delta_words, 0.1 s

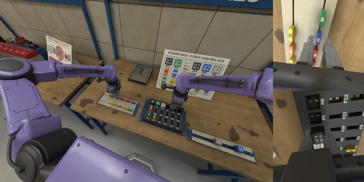R 227 526 312, 0 100 -1, -27 -1 -96, 27. L -145 557 418, 1 100 -1, 35 0 94, 22. Base. Head 22 51. Camera 623, 0 78 63, 100 0 0

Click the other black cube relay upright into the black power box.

R left 13 down 14 away 11 cw 5 close 27 L left 2 down 5 tipaway 0 B500500500
